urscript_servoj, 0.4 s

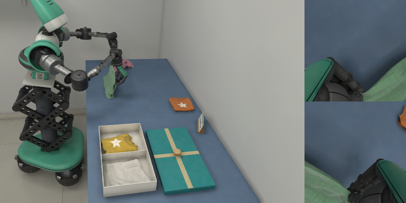R joints 80 48 -64 103 71 -97 49, 498 -175 118, -44 0 -90, 90 0 -44, 0, tips 15 43 124, 22 52 126, 1 51 125, -13 46 122, -28 49 109. L joints 85 41 -70 102 72 -96 57, 493 120 117, -45 -1 -90, -90 0 45, 0, tips 14 -40 124, 22 -50 126, 4 -48 125, -12 -47 121, -28 -49 109. Torso joints 208. Base. Camera 356 -1834 990, 20 83 -52, 98 -19 7
servoj([1.4021, 0.8363, -1.1104, 1.8024, 1.2435, -1.6978, 0.8616]) # right
rq_move(255) # right
set_thumb([0.015, 0.043, 0.124]) # right
set_index([0.022, 0.052, 0.126]) # right
set_middle([0.001, 0.051, 0.125]) # right
set_ring([-0.013, 0.046, 0.122]) # right
set_little([-0.028, 0.049, 0.109]) # right
servoj([1.4859, 0.7201, -1.2218, 1.7828, 1.2638, -1.6818, 0.9958]) # left
rq_move(255) # left
set_thumb([0.014, -0.040, 0.124]) # left
set_index([0.022, -0.050, 0.126]) # left
set_middle([0.004, -0.048, 0.125]) # left
set_ring([-0.012, -0.047, 0.121]) # left
set_little([-0.028, -0.049, 0.109]) # left
set_torso([0.208])
set_base([0.000, 0.000, 0.0000])

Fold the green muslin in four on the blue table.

servoj([1.3772, 0.7540, -1.1461, 1.6299, 1.1641, -1.6006, 0.7822]) # right
set_thumb([0.021, 0.082, 0.101]) # right
set_index([0.018, 0.025, 0.112]) # right
set_middle([0.005, 0.039, 0.119]) # right
servoj([1.4687, 0.6544, -1.2773, 1.6153, 1.1980, -1.5735, 0.9113]) # left
set_thumb([0.021, -0.081, 0.100]) # left
set_index([0.018, -0.025, 0.112]) # left
set_middle([0.005, -0.036, 0.118]) # left
set_torso([0.210])
set_base([0.000, 0.000, -0.0001])
